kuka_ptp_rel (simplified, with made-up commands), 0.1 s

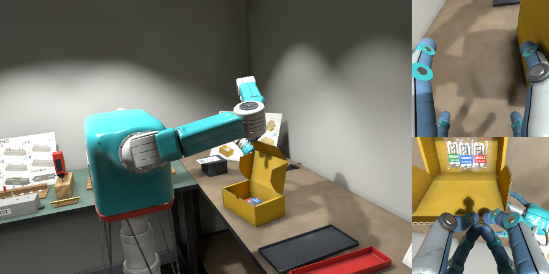R joints 95 30 -62 78 89 -100 14, 507 -50 1107, 12 2 -99, 59 80 8, 6, tips 0 -12 123, 13 0 123, 0 8 119, -7 0 119. L joints 55 27 -41 73 84 -53 82, 592 22 948, 26 -77 -58, -73 -55 41, 126, tips 0 68 125, 73 0 123, 0 -73 123, -73 0 123. Torso joints 466. Base. Camera -112 -1151 1461, 34 91 -26, 93 -37 -8

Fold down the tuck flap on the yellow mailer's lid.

R: PTP_REL {A1 0.04, A2 -0.21, A3 -0.02, A4 -0.42, A5 0.03, A6 0.01, A7 -0.24}
R: GRIP(7.9)
R: SET_index({index_x 1.2, index_y 0.0, index_z -0.7})
R: SET_middle({middle_x 0.0, middle_y 2.2, middle_z -0.1})
L: PTP_REL {A1 -0.14, A2 0.01, A3 0.10, A4 -0.10, A5 0.18, A6 0.04, A7 -0.28}
